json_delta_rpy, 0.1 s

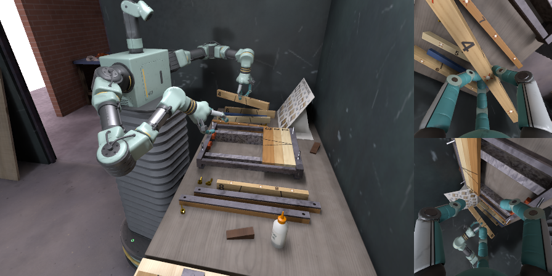R 431 -34 260, 40 69 -60, -90 18 -40, 72, tips 0 -44 147, 38 22 146, -38 22 147. L 379 494 200, -8 1 -100, -19 -98 1, 12, tips 0 26 147, 6 -6 145, -5 -6 146. Base. Camera 779 -850 663, -39 79 -48, 91 42 -3

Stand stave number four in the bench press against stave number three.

{"left": {"position": {"x": 3.8, "y": -25.7, "z": 3.8}, "rotation": {"roll": -1.2, "pitch": 0.4, "yaw": -1.3}, "grip": 0.00}}
